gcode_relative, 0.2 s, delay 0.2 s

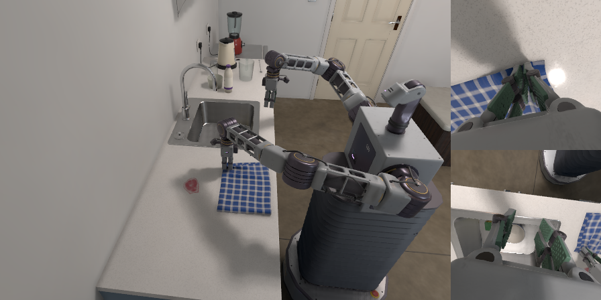R 478 -401 1117, -1 -1 -100, 17 98 -1, 49. L 671 -71 934, 0 1 -100, 1 -100 -1, 5. Camera 566 908 1844, 9 -77 -64, -99 -11 0

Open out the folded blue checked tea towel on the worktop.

T1 G91 G1 X0.0 Y-0.1 Z0.0
T2 G91 G1 X1.6 Y-0.3 Z9.9 A0.0 B0.0 C0.0 S0.0
